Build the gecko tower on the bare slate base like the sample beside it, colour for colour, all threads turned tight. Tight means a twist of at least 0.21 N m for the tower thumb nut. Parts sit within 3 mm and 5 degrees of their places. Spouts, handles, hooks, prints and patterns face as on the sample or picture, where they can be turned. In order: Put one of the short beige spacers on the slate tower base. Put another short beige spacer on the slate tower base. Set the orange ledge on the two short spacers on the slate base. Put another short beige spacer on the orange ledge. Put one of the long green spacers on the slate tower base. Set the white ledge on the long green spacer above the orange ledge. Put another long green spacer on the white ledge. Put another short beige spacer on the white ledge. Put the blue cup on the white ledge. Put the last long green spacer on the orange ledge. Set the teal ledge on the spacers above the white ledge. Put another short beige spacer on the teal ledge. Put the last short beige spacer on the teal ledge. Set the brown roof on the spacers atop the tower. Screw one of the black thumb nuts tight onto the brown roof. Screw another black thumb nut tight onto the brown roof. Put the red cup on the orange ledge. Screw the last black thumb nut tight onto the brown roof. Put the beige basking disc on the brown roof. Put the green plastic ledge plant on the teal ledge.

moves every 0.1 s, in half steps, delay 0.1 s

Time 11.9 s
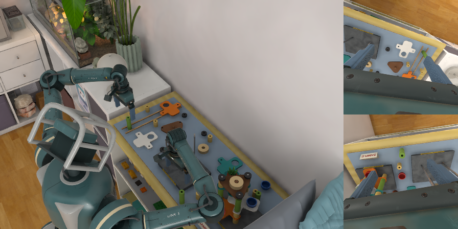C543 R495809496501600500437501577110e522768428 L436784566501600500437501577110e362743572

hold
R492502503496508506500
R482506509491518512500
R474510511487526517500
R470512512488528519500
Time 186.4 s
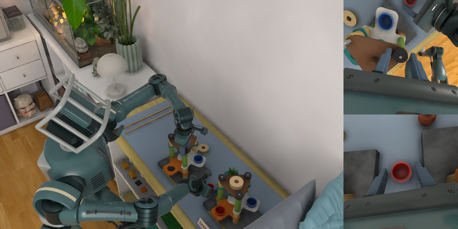C543 R532860516552571548569499427059e466786436 L502813531500600500467500405040e474772599

L498500501500392500500
L500500500500394500500
L500500500500394500500e498490501
L500500500500394500500
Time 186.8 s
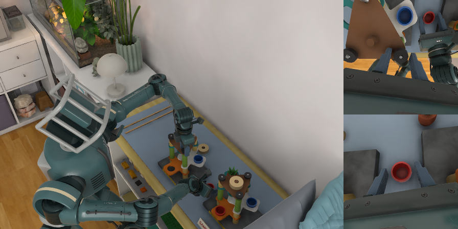C543 R532860516552571548569500427059e466786436 L502813531501600499544499410040e474772600

L500500500500418500495
hold
L500500500500502500495
L500500500500524500500
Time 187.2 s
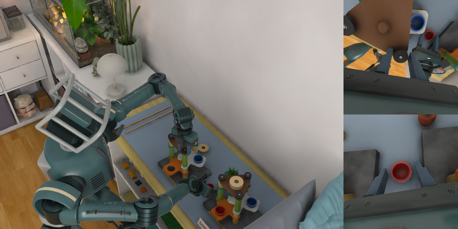C543 R532860516552571548569500427059e466785436 L502813531501600499579499439032e474771600

L500500500500550500495
L500500500500580500500
L500500500500602500500
L500500500500608500500e500500500
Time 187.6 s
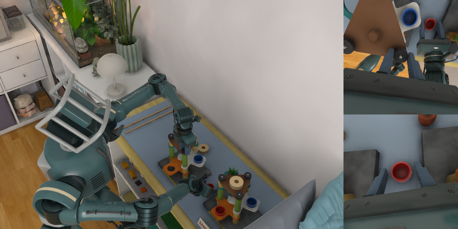C543 R532860516552571548569500427059e466785436 L502813531501600499545499410030e474772600

L500500500500610500495
L500500500500610500500
L500500500500610500500
L500500500500610500500
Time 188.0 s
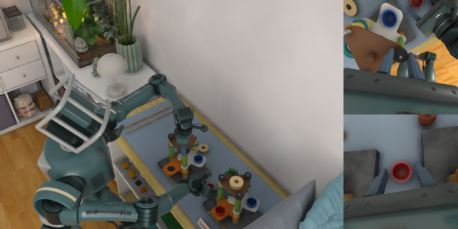C543 R532860516552571548569500427059e466786436 L502813531500600499466500406030e474772600

L500500500500610500500
L500500500499612498504e498496501
L500500500499610498500
L500500500499610498500
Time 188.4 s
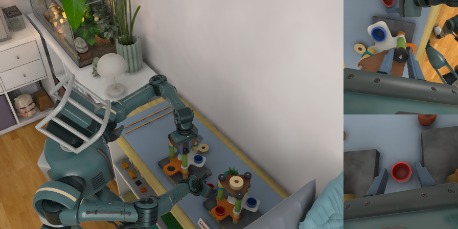C543 R532860516552571548569500427059e466786436 L502813531500600500408500460030e475773599

L500500500499612498500
L500500500499610498500
L500500500500610500500
L500500500500610500500
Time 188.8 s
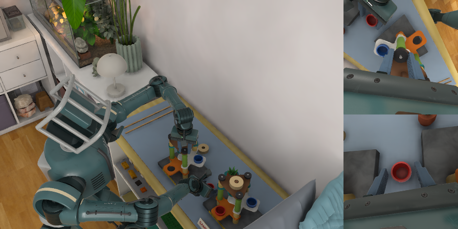C543 R532860516552571548569500427059e466786436 L502813532500600500408500539030e475774599

L500500500498610501500e499502503
L500500500498610501500
L500500500498598501500
L500500500500574500500
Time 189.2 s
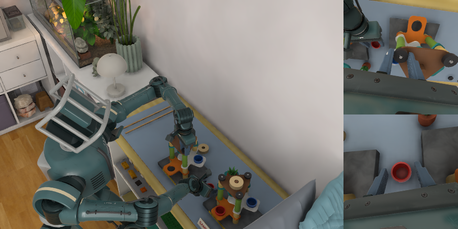C543 R532860516552571548569499427059e466785436 L502813531501600500463500593030e475775599

L500500500500552500500
L500500500500536500500
L500500500500524500500
hold
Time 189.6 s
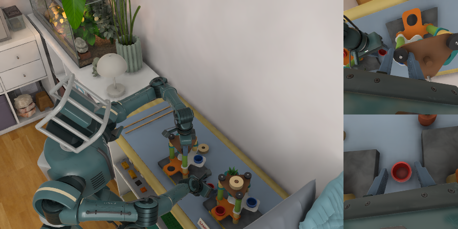C543 R532860516552571548569500427059e466786436 L502813532501600500493500600030e475776599

hold
R500502500500500500497 L498500501500504500510
R500502500500500500496e499506496 L498500501500498500500
R500502500500500500497e499508496 L498500501500464500500e497492503
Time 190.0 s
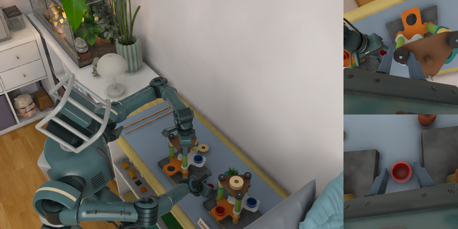C543 R532860516552571548569500427055e466786436 L502813532501600500496500600037e475776599

Re499504498 L500500500500426500500
R500500500500500500497 L500498500500406500500
L500500500500402500500
R500500500500500500497 L502500499500402500500
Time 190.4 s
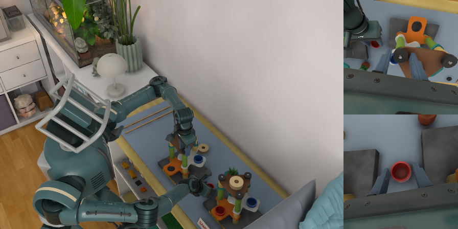C543 R532860516552571548569500427050e466787436 L502813532501600500445500584040e475775599

L502500499500408500500
R500500500500500500497 L500500500500442500500
hold
R500500500500500500497
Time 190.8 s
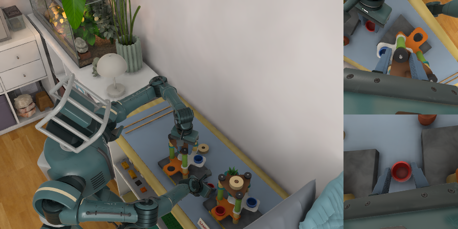C543 R532861516552571548569500427044e466787436 L502813532500600500410500544040e475775599

L500500500500500500500
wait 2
R489476500500498500500 L500486506500498500500
R475452500500494500500 L500470517500494500500
R449438499500490500500 L501464538499486498500
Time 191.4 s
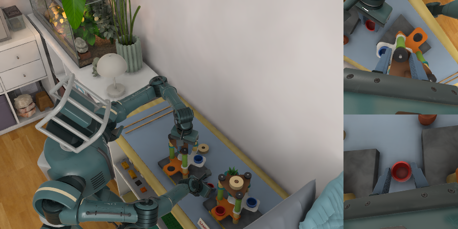C543 R531859516551571549569500428043e466785435 L502812532500600500410500544040e475774599

R423438499500486500500 L502468561500480500505
R411438499500484500500e492452448 L501472582500474500500
R409442500500484500500e489448457 L501478595500470500500
R408446505500484500500e489454463 L502494601500468500500e433504551
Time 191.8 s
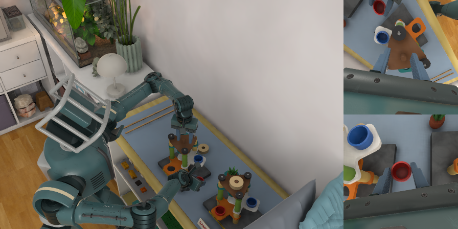C543 R517846516547571553575499434043e465776424 L502805544501600500405501531045e468773606

R408450511500484500500 L502510603500466500500
R410458527500484500500 L503524601500466500500
R415474547499482503500e502484518 L502536597500468500500
R435500569499482503500e511500549 L502544597503468501500
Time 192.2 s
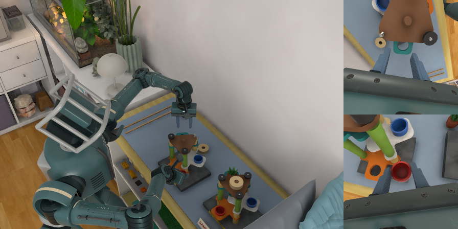C543 R498835519541570558582499443043e463768418 L503807565501600499400501506045e453775617

R461524583500484500500e515518567 L501548595502468499500
R480540571500488500500e513532561 L502552590500466500500
R489538548500492500500e508530546 L504554590500466500500
R493524524 L503556588502468499500
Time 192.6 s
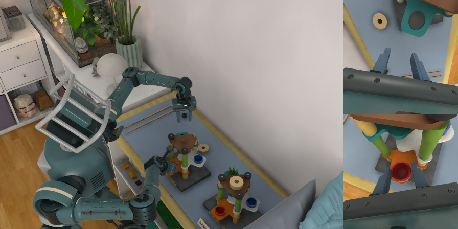C543 R488838534534571562588499453043e465771430 L503817585501600499402501482045e440777623

R498508507500498500500 L501556589502468499500
L501554589500468500500
L501554589500468500500
L503556588500468500500
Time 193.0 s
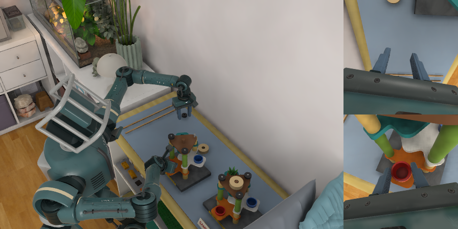C543 R487841537532571563589499455043e466773433 L503829605501600499409500459045e431778625

L501556589502466499500
L501556589502466499500
L501556589500468500500
L504556585500468500500
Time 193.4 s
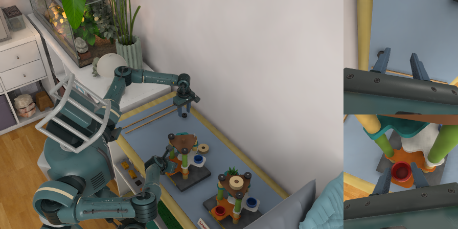C543 R487841537532571563589499455043e466773433 L504841624501600499422500437045e430778625

L503556582502468499500
L502552565502474499500
L500542542501482497500
L501524521
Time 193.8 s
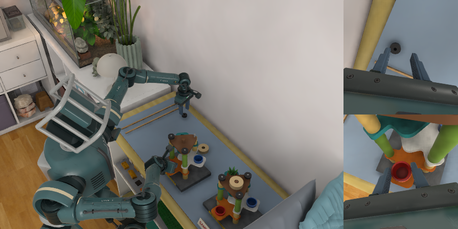C543 R487841537532571563589499455043e466773433 L504853640500600499438499422045e434779624

L502508506500498500500
L500500500
hold
R500502500 L500502500500502500500
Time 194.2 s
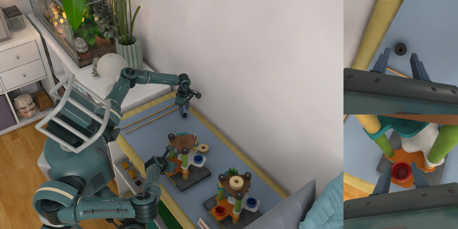C543 R487841537532571563589499455043e466773433 L505856643501600499441500419045e436779624

R500506500 L500514500500512500500
R502510499 L500528500500522500500
R502512499 L502534499500518500500
R500514500 L502532499
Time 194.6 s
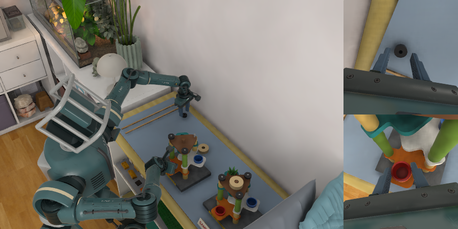C543 R487843537532571563589499455043e466774433 L505860643501600499433500426045e437780624

R500514500 L500522500
R500512500
R500510500
R500508500
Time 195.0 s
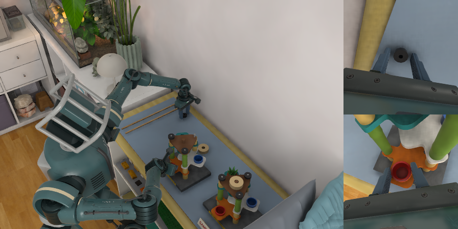C543 R487846537532571563589499455043e466777433 L505863643501600499432500426045e438781623

R500506500
hold
hold
R500502500500500500510 L500500500502500499495
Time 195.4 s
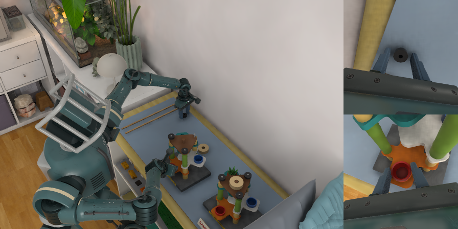C543 R487846537532571563589499455043e466778433 L505863643501600499432500426045e438781623

L500502500
L502502499500500500495
hold
L500500500500500500495
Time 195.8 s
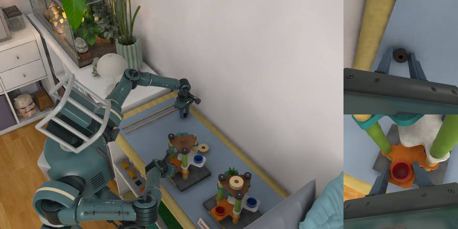C543 R487847537532571563589499455053e466778433 L505864643501600499432500426035e438781623

hold
L500500500500500500495
L500500500
R499498498 L499496498500498500495
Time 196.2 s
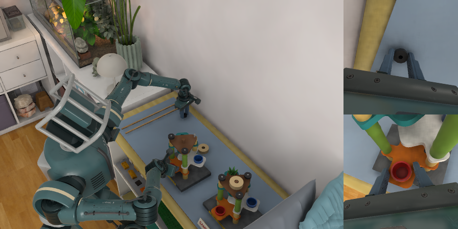C543 R487847537532571563589499455053e466778433 L505864643501600500432500426029e438781623

R498490488 L501478496500494500504
R498480475 L500458489500488500500
R504480463e496474463 L501446478500478500500
R513486453e496472459 L504444469500470500500e480496505
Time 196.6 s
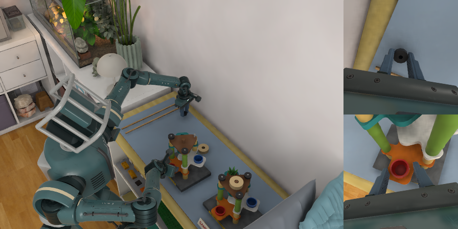C543 R487844533532571563589499455053e466777431 L505858641501600500437500422029e436780624

R523488439e489470451 L504446463500466500500e484500503
R531488426e486464441 L505448460500464500500e486500503
R537488417e480454443 L503448459500462500500e490496501
R540488414e478448450 L506450456498464501500e494500502
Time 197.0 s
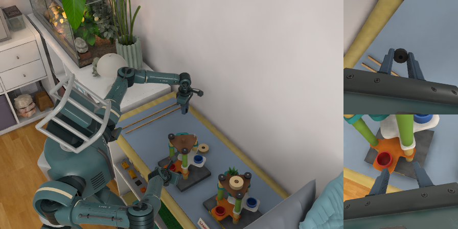C543 R493841519532571563589499455053e464770420 L506846634501600500459500409029e432779625

R540490414e476440462 L505454454498464501500
R539492418e476424487 L506454451500464500500
R534494433e479416520 L504460450500464500500
R527494450e484418544 L507462447500464500500
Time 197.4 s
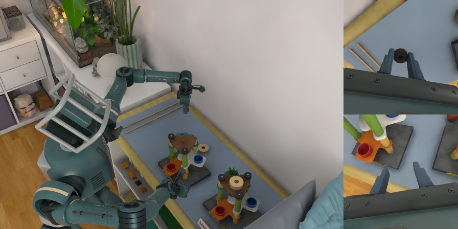C543 R501839502532571563589499455053e459757412 L506836623501600500485500401029e431779625

R515496471 L507464447500464500500
L508466444498464501500
R500500500 L507468442498464501500
L507468440500464500500
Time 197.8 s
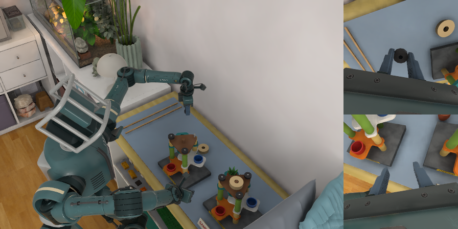C543 R504838497532571563589499455053e456746418 L508828612501600499511499401029e434778624

L505470441500462500500
L507470440500462500500
L507472440498464501500
L507474440498464501500
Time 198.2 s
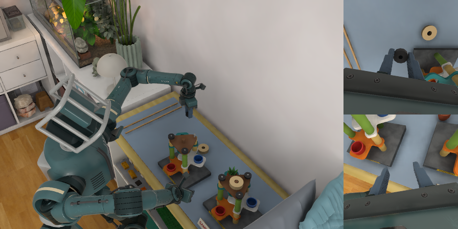C543 R504838497532571563589499455053e456746419 L509822599501600500538499407029e438778623

L506474439500464500500
L506474439501464502500
L506476439500464500500
L507476440500464500500
